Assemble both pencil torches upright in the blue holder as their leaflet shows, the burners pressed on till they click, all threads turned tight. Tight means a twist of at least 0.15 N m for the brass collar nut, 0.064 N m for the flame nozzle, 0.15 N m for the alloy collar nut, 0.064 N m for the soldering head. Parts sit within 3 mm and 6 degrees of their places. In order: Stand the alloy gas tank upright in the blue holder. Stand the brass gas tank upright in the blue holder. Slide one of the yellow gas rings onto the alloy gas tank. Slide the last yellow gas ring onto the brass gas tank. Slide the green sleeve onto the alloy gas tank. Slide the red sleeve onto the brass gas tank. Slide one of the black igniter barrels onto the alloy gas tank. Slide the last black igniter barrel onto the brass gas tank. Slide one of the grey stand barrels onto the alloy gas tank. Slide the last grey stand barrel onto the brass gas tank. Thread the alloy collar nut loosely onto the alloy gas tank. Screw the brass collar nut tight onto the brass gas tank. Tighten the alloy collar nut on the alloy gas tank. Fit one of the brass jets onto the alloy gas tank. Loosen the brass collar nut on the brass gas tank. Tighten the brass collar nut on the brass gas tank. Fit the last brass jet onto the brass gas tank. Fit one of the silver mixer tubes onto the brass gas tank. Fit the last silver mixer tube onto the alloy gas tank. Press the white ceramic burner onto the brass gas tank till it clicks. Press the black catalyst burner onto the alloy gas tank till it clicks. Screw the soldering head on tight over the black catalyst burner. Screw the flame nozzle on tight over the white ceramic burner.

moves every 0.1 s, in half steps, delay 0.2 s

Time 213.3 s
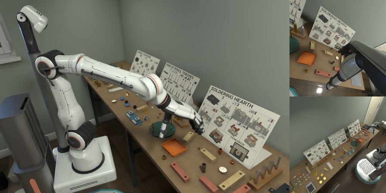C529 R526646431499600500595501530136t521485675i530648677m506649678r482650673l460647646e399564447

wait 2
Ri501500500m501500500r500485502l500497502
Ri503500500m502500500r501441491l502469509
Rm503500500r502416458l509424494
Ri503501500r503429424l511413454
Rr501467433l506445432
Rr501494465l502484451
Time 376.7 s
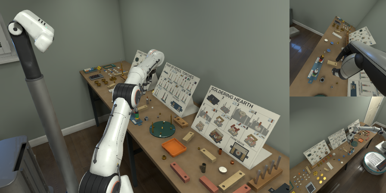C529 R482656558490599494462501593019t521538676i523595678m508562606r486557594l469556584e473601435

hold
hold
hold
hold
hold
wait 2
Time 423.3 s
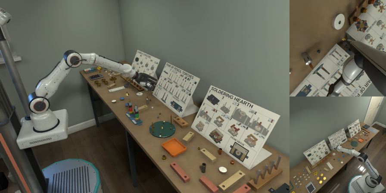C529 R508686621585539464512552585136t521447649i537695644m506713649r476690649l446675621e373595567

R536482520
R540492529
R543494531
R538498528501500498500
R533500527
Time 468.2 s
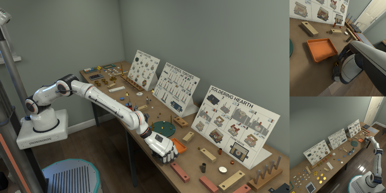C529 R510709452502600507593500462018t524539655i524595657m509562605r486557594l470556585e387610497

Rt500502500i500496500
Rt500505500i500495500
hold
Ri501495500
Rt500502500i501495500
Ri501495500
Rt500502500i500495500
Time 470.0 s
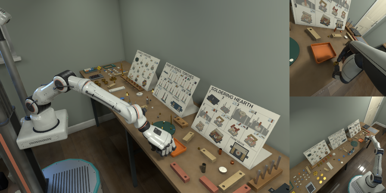C529 R508698457502600506596499472006t524546654i525583657m509562596r486558586l470557578e383602499

R463446575502456501500t501509497i501492496m500501496r499501497l500501497
R460442582502452501500
R457438587502450501500m500501497r499501497l500501497
R456436591502448501500m500501498r500501497l500501498
R456438591502446501500
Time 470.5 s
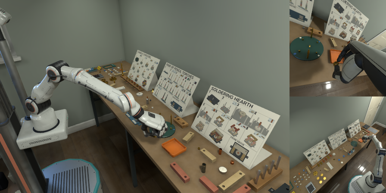C529 R498683478500600505599499513006t524546655i525583657m509563591r486559582l469558574e375590504

R457442593503446503500m500501499r500502498
R453446596503446503500
R452450598503444503500
R451456601503442505500
R451462603503440505500
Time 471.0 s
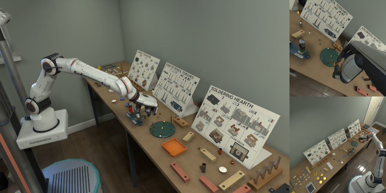C529 R487668503498600504580499560007t524546655i525583657m509564590r486561579l469559572e369583511

R451468603503440503500
R450476605503440503500
R450482605501440504500
R450486607501438504500
R450488607501440506500
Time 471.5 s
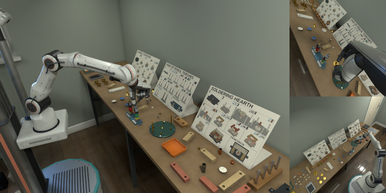C529 R474661531496600501536500593007t524546655i525583657m509564590r486561579l469559572e369581518

R449492603501442506500
R452492598501444504500
R459494584501452504500
R467498568501462504500
R477510543501474504500
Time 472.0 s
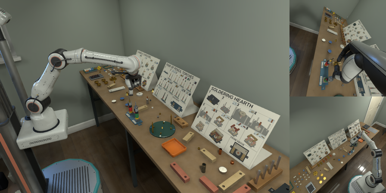C529 R462659556495600498487501599007t524546655i525583657m509564590r486561579l469559572e371582527

R486522526501484504500
R493532512
R497532503502498501500t501508497i501493497m500500499
R498520499i502492497
Ri501493497
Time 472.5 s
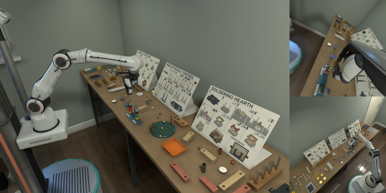C529 R458664564494600497470501595007t524546655i525583657m509564590r486561579l469559572e374585532

Rt501505498i501495498
Rt501504498m500500501r500500501
Rm500499502l501500501
Rm500499503r500500502l501499502
hold
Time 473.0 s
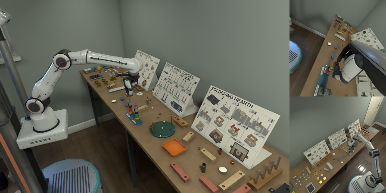C529 R458666564494600498470500595006t524546655i525583658m509564589r486561580l469559573e375585532

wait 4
R498500499
hold
hold
hold
R507500502499500504500
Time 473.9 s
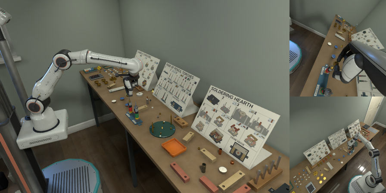C529 R458666564494600498470500595006t524546655i525583657m509563592r486561582l469558574e375585532

R514504507498500509500
R512518505m500500501r500499500
R502526501
R498526499
R498522499
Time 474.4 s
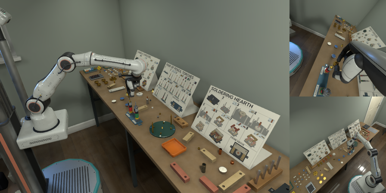C529 R460669565489599497470499595006t524546655i525583657m509563592r486560582l469558574e380590532

R498512499
hold
hold
hold
hold
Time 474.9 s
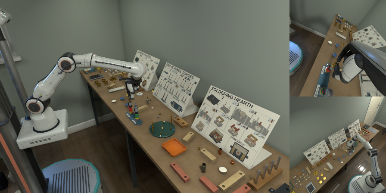C529 R460673565490599497470499595006t524546655i525583657m509563593r486560582l469558574e380590532

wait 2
R500504498503500512500
R501508498505500519500
R502512500504500516500
R499510502502500508500m500500499r499501500
R496508501
R498510500
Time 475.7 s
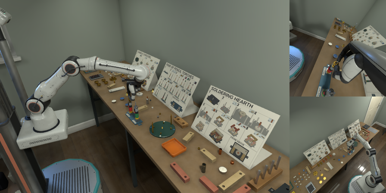C529 R460674565481598500470494595006t524546655i525583657m509563593r486560582l469558574e385596532

R498514500m500500501
R498516500
R498510499
hold
hold
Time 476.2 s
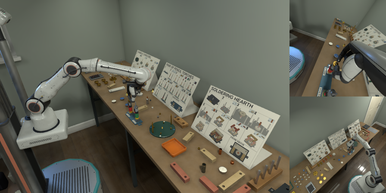C529 R460678565479598500470494595006t524546655i525583657m509563592r485560582l469558574e386597532

hold
R500498498500518500500
R499498496500538498500
R499498494498558499500i501495497m500500499
R498498492498578499500t501505498i501494496m500500498r500500499l500501499
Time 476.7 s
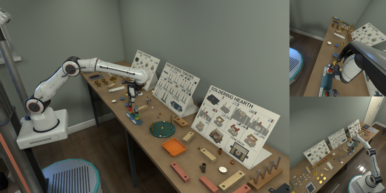C529 R460679565479598501479494598006t524546655i525583658m509563593r485560582l469558575e385596531

R496498491498590499500t501506498i501493496m500501497r500501498
R494498491497592497500t501507498l500501498
R494498491495594497500t501508497i501492496r500501498
R491498490496592499500t501509497m500500499
R492498492498582499500
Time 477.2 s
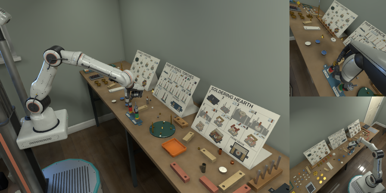C529 R460679564484598513560499580007t524546655i525583657m509564590r486561580l469559573e360575528

R492496492497570497500
R492498494497560497500
R493498496498550499500
R493498498498542499500
R493498498498538499500
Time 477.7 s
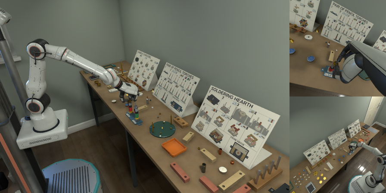C529 R459679562493598519596501529006t524546655i525583657m509564589r486561580l469559572e342567531

R494498499500534498500
R496498499500528498500
R496498499498526499500
R496498499498526500500
R496498499500524500500
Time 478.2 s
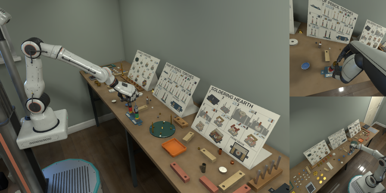C529 R458679562500598520600500500006t524546655i525583657m509564589r486561580l469559572e336566532

R496498499500524500500
R496498499498526500500
R496498499498528500500
R496498499498532500500
R496498499500534500500
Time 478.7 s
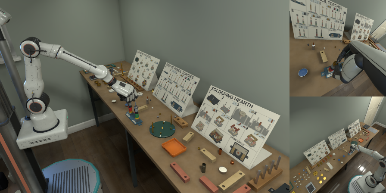C529 R458679562505598519596500473006t524546655i525583657m509564589r486561580l469559572e333565534

R494498499500542500500
R492498500500556500500
R492498502498564500500
R493498504499574502500
R493500506500584502500
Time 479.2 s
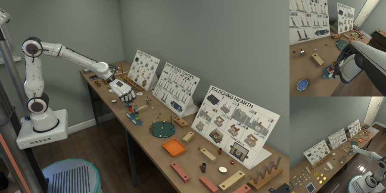C529 R457679562514598515575500433006t524546655i525583657m509564589r486561580l469559572e336566537

R493500506500588502500
R494502508499592504500
R496502509499592504500
R498502509501594504500
R498502509501592504500
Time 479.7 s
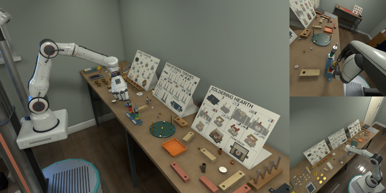C529 R456678562521598502508500400006t524546655i525583657m509564589r486561580l469559572e350572547

R500502508501592504500
R501504506503592503500
R501504506505592503500
R503504505505588503500
R503502505504582501500
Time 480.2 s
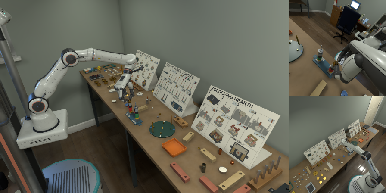C529 R456678564515598485428500431006t524546655i525583657m509564589r486561580l469559572e374590557

R503502503502566501500
R502502501504544501500
R502502501504524501500
hold
hold
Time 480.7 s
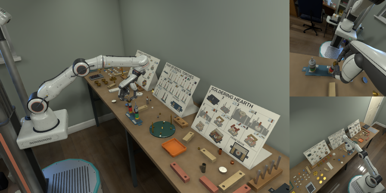C529 R457679565503598480401500485006t524546655i525583657m509564589r486561580l469559572e389608554

Rt502508497i501493497
Rt501507497i501494497
R498500499t500503499i500497499
R498498499t500499500i500501500
hold
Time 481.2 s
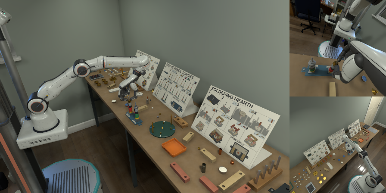C529 R457679565503598480401500485006t524546655i525583657m509564589r486561580l469559572e389608554

Rt500498500i500502500
R498492499500492500500t500497500i500503500
R496482499500482500500t500495500i499506500m500500501r500500501l500500501
R496472499500470500500t500493500i499509500m500499507r500500504l500500504
R496466499500458500500t500496500m500497510r500499506l501497507
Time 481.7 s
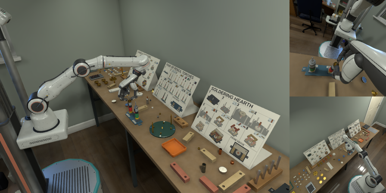C529 R457677565504598481402500479011t524543655i525587657m509564589r486561580l468559573e388606555

R496464499500456498500m500498511r500497510l501498504
R494464499500458498500t500501499m499500508l501497507
R496472499498468500500m499501506r500499503
R498480499498478500500i500500499r500500503l501499505
R498490499m500500502
